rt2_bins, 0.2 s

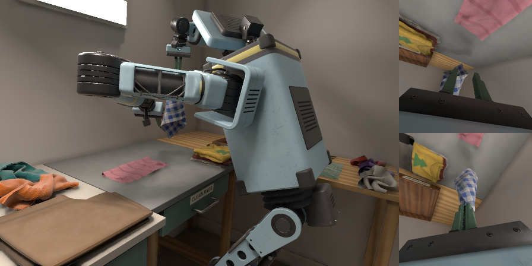R 495 -67 1235, 15 -18 -97, 77 64 0, 3. L 438 139 1014, 36 -67 -65, 88 47 0, 35. Base. Camera -325 909 1192, 55 -81 -19, -82 -57 7

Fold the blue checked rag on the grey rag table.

0 128 128 128 128 128 128 248 128 128 128 128 128 128 174 128 128 128
